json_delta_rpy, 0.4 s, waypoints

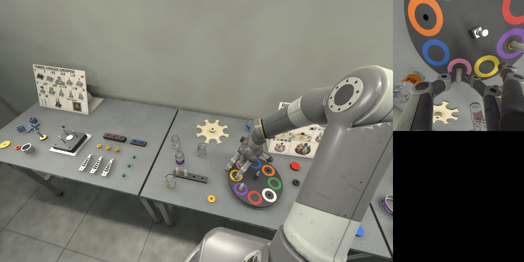R 542 57 82, 7 8 -99, -86 52 -1, 7, tips 0 -16 175, 30 97 176, 0 14 176, -30 97 176. Base. Camera 15 176 855, 64 17 -75, 25 -97 0

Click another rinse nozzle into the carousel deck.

{"arm": {"position": {"x": 0.8, "y": 0.3, "z": -0.1}, "grip": 0.00, "thumb": {"thumb_x": 0.0, "thumb_y": 15.8, "thumb_z": -7.7}, "index": {"index_x": 0.0, "index_y": -0.3, "index_z": 0.1}, "middle": {"middle_x": 0.0, "middle_y": -25.7, "middle_z": -11.5}, "ring": {"ring_x": 0.0, "ring_y": -0.3, "ring_z": 0.1}}}
